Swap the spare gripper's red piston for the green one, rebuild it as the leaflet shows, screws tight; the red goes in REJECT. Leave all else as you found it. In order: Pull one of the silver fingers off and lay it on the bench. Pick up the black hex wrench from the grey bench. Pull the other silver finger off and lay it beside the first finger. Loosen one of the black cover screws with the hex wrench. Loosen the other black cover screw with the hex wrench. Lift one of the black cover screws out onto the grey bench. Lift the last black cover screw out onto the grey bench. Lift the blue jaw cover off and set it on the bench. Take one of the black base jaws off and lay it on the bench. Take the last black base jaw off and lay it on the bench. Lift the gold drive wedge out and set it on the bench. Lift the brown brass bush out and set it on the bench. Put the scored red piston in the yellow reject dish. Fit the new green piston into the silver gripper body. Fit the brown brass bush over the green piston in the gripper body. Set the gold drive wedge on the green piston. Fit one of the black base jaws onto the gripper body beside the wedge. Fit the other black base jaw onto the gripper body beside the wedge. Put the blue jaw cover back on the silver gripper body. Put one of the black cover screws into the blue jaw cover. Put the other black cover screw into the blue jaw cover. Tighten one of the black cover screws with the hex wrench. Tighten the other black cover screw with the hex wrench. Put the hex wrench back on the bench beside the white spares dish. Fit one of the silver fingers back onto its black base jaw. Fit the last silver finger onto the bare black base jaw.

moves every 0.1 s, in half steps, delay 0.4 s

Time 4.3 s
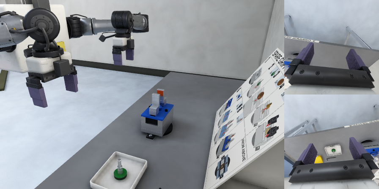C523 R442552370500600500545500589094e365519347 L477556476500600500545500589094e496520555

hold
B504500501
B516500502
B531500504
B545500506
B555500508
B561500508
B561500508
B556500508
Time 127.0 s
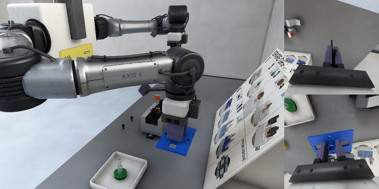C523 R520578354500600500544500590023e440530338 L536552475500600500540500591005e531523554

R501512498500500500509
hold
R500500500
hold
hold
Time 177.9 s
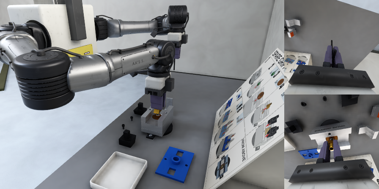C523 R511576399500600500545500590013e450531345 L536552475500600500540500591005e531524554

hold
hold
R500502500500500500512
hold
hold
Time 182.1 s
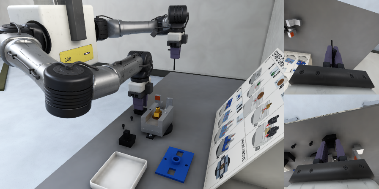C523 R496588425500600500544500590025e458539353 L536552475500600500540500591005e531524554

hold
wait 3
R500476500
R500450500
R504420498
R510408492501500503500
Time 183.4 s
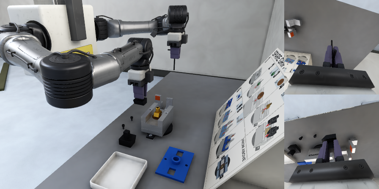C523 R497572424499600501544500590015e459529352 L536552475500600500540500591005e531524554

R561508443506502513500
R539516465
R516518484
R504514498
hold
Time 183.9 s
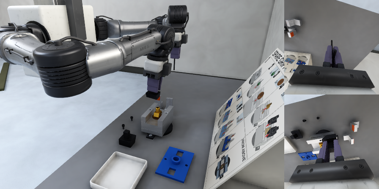C523 R512566410489599506545500589015e459527351 L536552475500600500540500591005e531524554

hold
hold
R500502500
R500506500
R500510500
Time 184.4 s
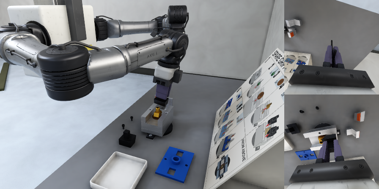C523 R515569407487599507545500589015e459529352 L536552475500600500540500591005e531524554

R500510500
R500510500
R501508498
R503504499
R504502498
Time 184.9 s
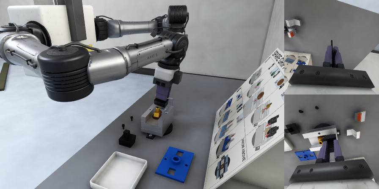C523 R515570407487599507545500589015e459530352 L536552475500600500540500591005e531524554

R505500499
R504500498498500496500
R503502499494500490500
R497506501491500483500
R497508501491500483500
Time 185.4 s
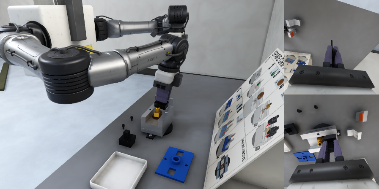C523 R516572407487599507545500590015e459531352 L536552475500600500540500591005e531524554

R497506501495500488500
R497506501498500492500
R497510501
R499512502498500499500
R500510500
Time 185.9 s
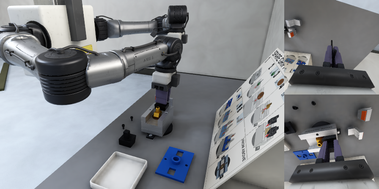C523 R516574407497600501544500590015e457531350 L536552475500600500540500591005e531524554

R500508500
Re498498499
hold
R500500500
hold
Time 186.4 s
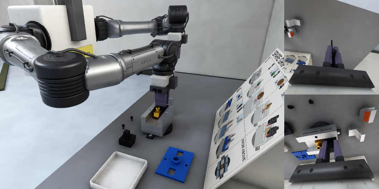C523 R515577407500600500545500590015e457532350 L536552475500600500540500591005e531524554

R500500500500500500510
R500502500
hold
hold
hold
hold
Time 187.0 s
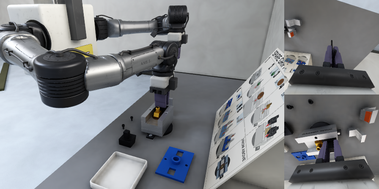C523 R515577407500600500545500590015e457532350 L536552475500600500540500591005e531524554

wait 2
R500478500
R495456497
R482450480
R462462459
R442478440e435482448
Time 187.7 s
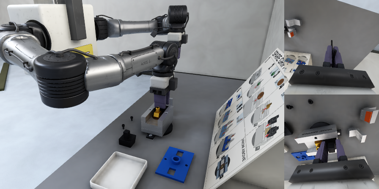C523 R515577407500600500545500590025e457532350 L536552475500600500540500591005e531524554

R429492431
R425500426
R425500426
R427502427
R434508431
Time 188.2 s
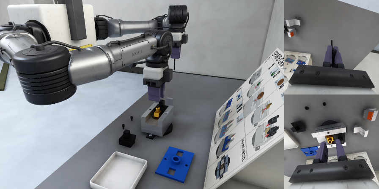C523 R506568398500600500545500590025e444527340 L536552475500600500540500591005e531524554

R452526451
R474542473
R489544491
R499530497
R500516500
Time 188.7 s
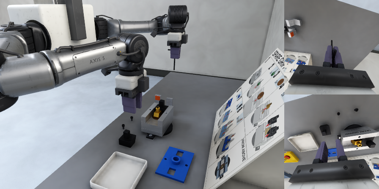C523 R489568381500600500544500590025e425527331 L536552475500600500540500591005e531524554

hold
R500500500
hold
hold
hold
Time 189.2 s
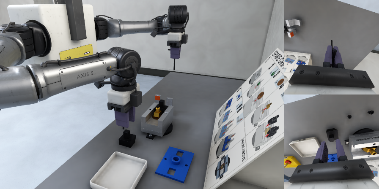C523 R486577377500600500545500590025e420531329 L536552475500600500540500591005e531524554

hold
R500516500
R500532500e498504499
R500544500e501514503
R500546500e501520503
R500538500e501518503
R500526500e500508500
R500510500e500502500
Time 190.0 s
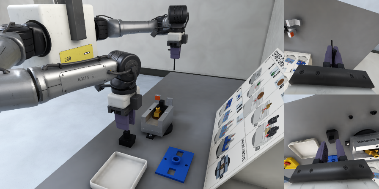C523 R486581377500600500545500590025e420532329 L536552475500600500540500591005e531523554

hold
hold
R500500500500500500474
hold
hold
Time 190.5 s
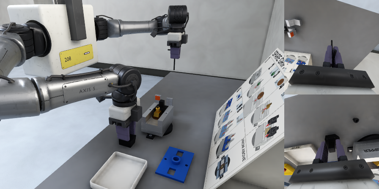C523 R486588377500600500545500590025e420535330 L536552475500600500540500591005e531524554

hold
hold
hold
hold
hold
R500478500
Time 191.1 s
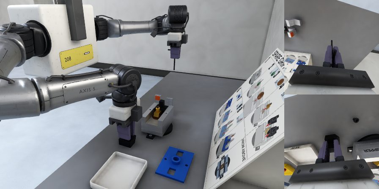C523 R486588377500600500545500590015e420535330 L536552475500600500540500591005e531524554

R500454500
R502424501
R504410500
R515410506501500503500
R526426515502500504500
R542448527505500508500
R558466536506500510500e573478527
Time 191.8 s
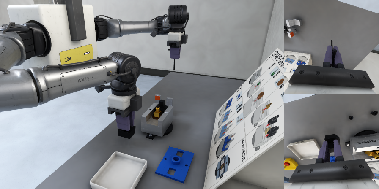C523 R486575377500600500545500590015e420530329 L536552475500600500540500591005e531524554

R571484544506500513500
R577496547506500513500
R563512539506500510500
R542526527503500506500
R521530512
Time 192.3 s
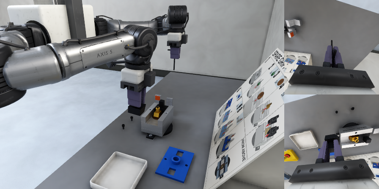C523 R496563383493600503544500590015e431525333 L536552475500600500540500591005e531524554

R507524504501500503500
R500512500
hold
hold
hold
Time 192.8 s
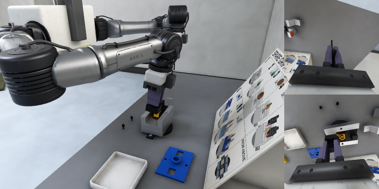C523 R508568391486599507545500590015e447527342 L536552475500600500540500591005e531524554

R501500498
R503506499
R502510501
R500510500
R500510500
R501508498
R503506499
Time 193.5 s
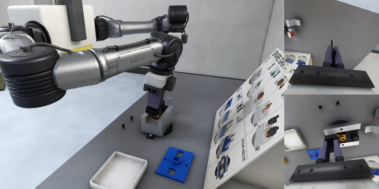C523 R508569391486599507545500589015e447528342 L536552475500600500540500591005e531524554

R504500498
R504500498499500497500
R504500498497500494500
R500502500495500488500
R500504500493500484500
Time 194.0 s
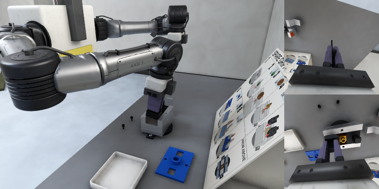C523 R508572391486599507545500590015e447529342 L536552475500600500540500591005e531524554

R499506502493500484500
R497508501494500487500
R497508501496500491500
R498508499498500496500
R500510500
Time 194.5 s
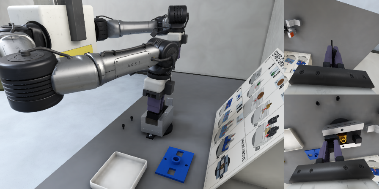C523 R508573391494600503544500590015e445530341 L535552475500600500540500591005e531524554

R500510500
R499508502
R500506500
hold
hold
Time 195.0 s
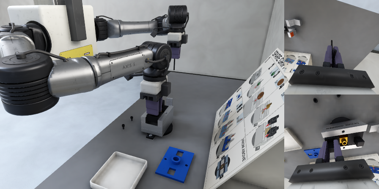C523 R508576391500600500544500590015e444531340 L536552475500600500540500591005e531524554

hold
R500502500500500500510
hold
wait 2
R500500500
hold
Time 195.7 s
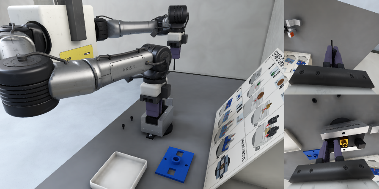C523 R507577391500600500544500590015e444531340 L536552475500600500540500591005e531524554

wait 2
R500478500500500500506
R501456494
R511450469
R520462442e486474492
R528478417
